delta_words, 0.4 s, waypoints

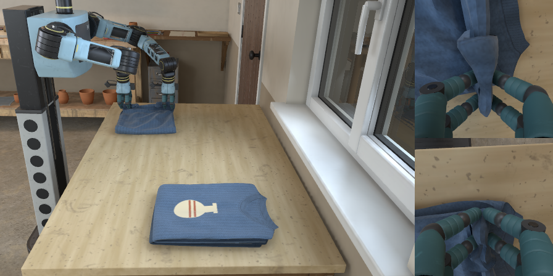R -387 623 1731, 0 99 14, 1 -14 99, 0, tips 19 -10 129, 19 6 128, -19 9 129, -19 -9 129. L -173 623 1750, -1 99 14, 1 -14 99, 4, tips 18 11 129, 19 -9 129, -19 -9 129, -19 10 129. Base. Camera 1450, 1 41 91, 100 -3 0

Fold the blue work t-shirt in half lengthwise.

R away 4 tipaway 1 open 28t500488503i500517504m500514503r500485503 L away 3 tipaway 1 open 25t500512502i500486503m500486503r500513502 B500500500
